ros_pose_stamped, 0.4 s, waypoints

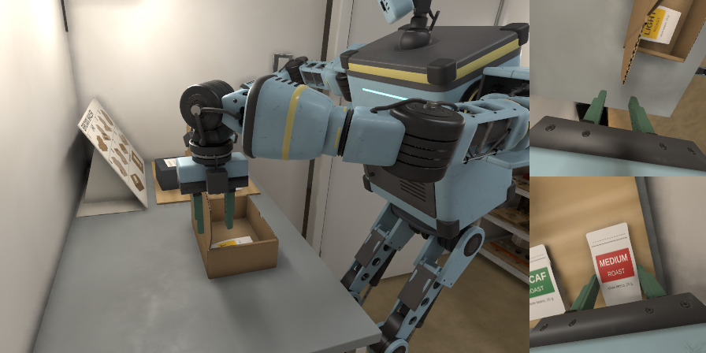R 374 -629 825, 19 -3 -98, -13 -99 0, 64. L 623 143 991, -3 1 -100, -100 7 3, 40. Base. Camera 770 657 1301, -39 -84 -38, -91 40 5
right_pose: {position: {x: 0.3735, y: -0.6287, z: 0.8247}, orientation: {x: 0.993, y: -0.065, z: 0.097, w: 0.008}}
right_gripper: {position: 0.0642}
left_pose: {position: {x: 0.6234, y: 0.1432, z: 0.9914}, orientation: {x: 0.680, y: -0.733, z: -0.013, w: 0.009}}
left_gripper: {position: 0.0400}
base: {forward: 0.0000, left: 0.0000, turn_left: 0.000}

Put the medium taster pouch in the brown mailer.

right_pose: {position: {x: 0.3792, y: -0.6072, z: 0.9089}, orientation: {x: 0.993, y: -0.063, z: 0.098, w: 0.009}}
right_gripper: {position: 0.0604}
left_pose: {position: {x: 0.6232, y: 0.1433, z: 0.9916}, orientation: {x: 0.680, y: -0.733, z: -0.013, w: 0.009}}
base: {forward: -0.0001, left: 0.0001, turn_left: 0.000}
